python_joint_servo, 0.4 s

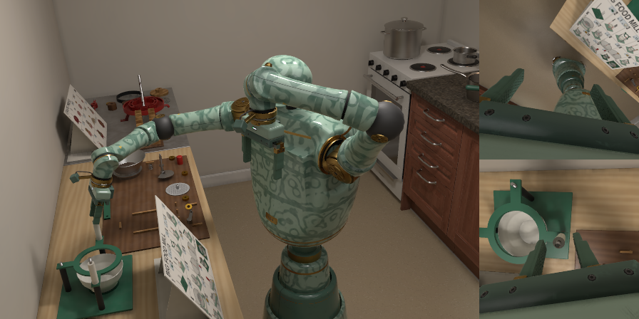R joints 82 47 -77 74 -138 90 12, 623 -360 208, 34 -6 -94, -19 -98 0, 45. L joints 163 43 -119 102 -88 125 -173, 356 233 545, 7 0 -100, 0 -100 0, 110. Torso joints 386. Base. Camera 1046 1135 1168, -50 -73 -47, -80 59 -6
right.servo_j([1.438, 0.815, -1.344, 1.293, -2.407, 1.567, 0.208])
right.gripper.move(0.045)
left.servo_j([2.839, 0.759, -2.078, 1.784, -1.535, 2.183, -3.011])
left.gripper.move(0.110)
torso.move(0.386)
base.move(0.000, 0.000, 0.000)

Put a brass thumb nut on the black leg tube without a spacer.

right.servo_j([1.509, 1.012, -1.354, 1.524, -2.406, 1.732, 0.265])
left.servo_j([2.840, 0.759, -2.077, 1.785, -1.534, 2.183, -3.010])
